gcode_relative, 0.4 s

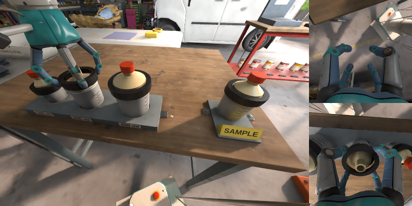R 435 68 110, -1 1 -100, 95 32 -1, 76, tips 0 -44 123, 44 0 123, 0 45 123, -45 0 123. L 350 380 217, 0 0 -100, 0 -100 0, 58, tips 0 35 123, 35 0 123, 0 -36 123, -36 0 123. Base. Head -21 46. Camera 151 -29 250, 65 -25 -72, -36 -93 0

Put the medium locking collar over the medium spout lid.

T1 G91 G1 X-0.3 Y-0.1 Z-8.7 A0.0 B0.0 C0.0 S60.7
T1 M100 (thumb) 0.0 -1.0 0.0
T1 M100 (index) 0.0 1.0 0.0
T1 M100 (ring) 0.0 1.0 0.0
T2 G91 G1 X0.0 Y0.0 Z0.0 A0.0 B0.0 C0.0 S58.0
